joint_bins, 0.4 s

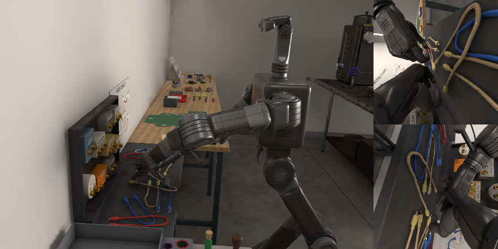R joints 29 22 -60 109 -11 -70 -1, 473 -57 869, 57 -43 -70, 60 80 0, 10, tips 17 29 107, 18 65 108, 6 43 74, -10 40 66, -21 39 60. L joints 84 25 -124 78 19 11 7, 558 19 859, 67 -25 -70, 34 94 -1, 8, tips 17 -30 106, 18 -63 107, 6 -43 74, -10 -40 66, -21 -39 59. Torso joints 353. Base. Camera 326 1339 1513, 2 -96 -29, -100 -3 4

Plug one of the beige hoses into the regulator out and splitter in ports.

128 128 128 128 128 128 128 28 128 128 128 128 128 128 128 128 128 128 128 128 128 128 128 116 123 132 112 125 133 124 26 128 129 129 128 127 129 128 128 128 128 128 128 128 128 129 128 128 128 128
